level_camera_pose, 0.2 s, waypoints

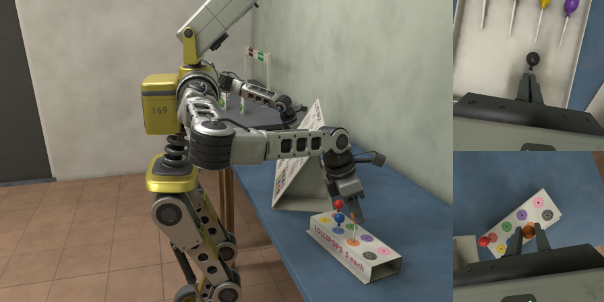R 306 482 787, 37 93 -1, -3 0 -100, 25. L 320 590 1584, 41 91 9, 21 0 -98, 2. Base. Camera 610, -1 36 93, 100 2 0
R576621447537593499497500400025 L580648646541591509521500402002 B500500500

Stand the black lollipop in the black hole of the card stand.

R576625447537593499497500400021 L580643646541591509521500402000
